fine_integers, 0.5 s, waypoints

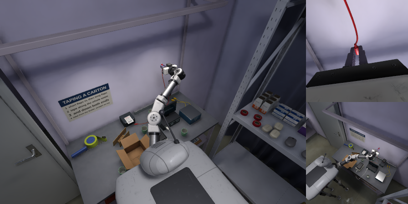R 884 -428 598, 98 3 -20, -2 100 1, 11. Base. Camera -80 179 1253, 65 -35 -68, -48 -88 -1
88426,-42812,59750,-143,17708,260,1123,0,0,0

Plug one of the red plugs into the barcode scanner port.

88422,-42931,59466,-168,17730,287,0,-41,16,-2
